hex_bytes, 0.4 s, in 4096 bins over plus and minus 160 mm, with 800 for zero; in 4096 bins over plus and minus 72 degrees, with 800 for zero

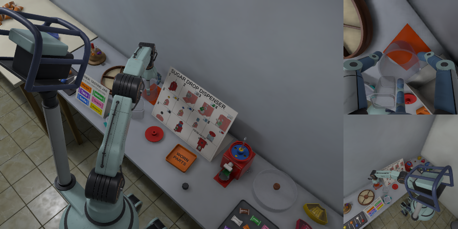R -109 1246 1120, 0 100 1, 86 0 -52, 85, tips 0 -53 147, 42 24 147, -44 24 147. Base. Camera 1324, 1 80 60, 100 -1 0

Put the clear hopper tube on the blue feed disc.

7F480862E8067FB80781D800800800800800800800800800800800800
